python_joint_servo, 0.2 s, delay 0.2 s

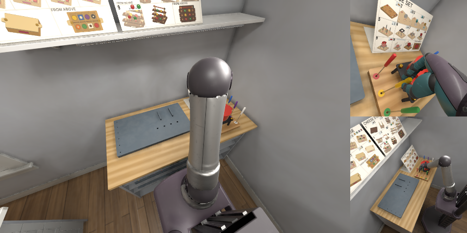R joints 18 26 -22 117 8 -3 5, 455 -305 218, 7 -8 -99, 67 -73 11, 5, tips 15 33 124, 23 53 126, 6 54 125, -10 39 61, -21 40 56. Torso joints 809. Base. Camera 13 122 832, 60 -26 -76, -39 -92 0
arm.servo_j([0.310, 0.446, -0.378, 2.040, 0.147, -0.055, 0.087])
arm.gripper.move(0.005)
arm.move_thumb(0.015, 0.033, 0.124)
arm.move_index(0.023, 0.053, 0.126)
arm.move_middle(0.006, 0.054, 0.125)
arm.move_ring(-0.010, 0.039, 0.061)
arm.move_little(-0.021, 0.040, 0.056)
torso.move(0.809)
base.move(0.000, 0.000, 0.000)

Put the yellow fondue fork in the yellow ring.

arm.servo_j([0.327, 0.472, -0.357, 2.040, 0.146, -0.083, 0.092])
arm.gripper.move(0.000)
arm.move_thumb(0.015, 0.040, 0.123)
arm.move_index(0.022, 0.049, 0.125)
arm.move_middle(0.006, 0.051, 0.123)
arm.move_little(-0.020, 0.040, 0.056)
